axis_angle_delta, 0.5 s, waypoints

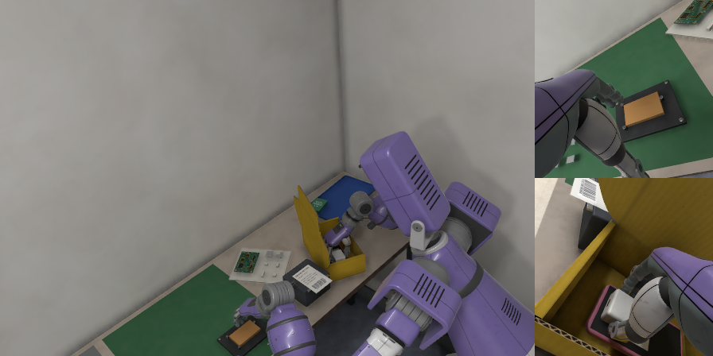R 466 -132 33, 0 0 -100, 63 78 0, 35, tips 15 20 124, 20 70 125, 4 70 125, -12 70 122. L 492 310 115, 0 0 -100, -100 0 0, 96, tips 15 12 123, 21 -106 124, 4 -106 125, -13 -107 122. Base. Camera -221 1036 1291, 53 -65 -55, -82 -56 -13

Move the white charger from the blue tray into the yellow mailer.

right position: 0.0 0.0 -0.1; rotation: 0.10 -0.91 -0.41 0.1; gripper: 4.0; thumb: 0.0 -0.3 0.0; index: 0.0 0.3 0.0; middle: 0.0 0.4 0.0; ring: 0.0 0.3 0.0
left position: 0.0 0.0 0.0
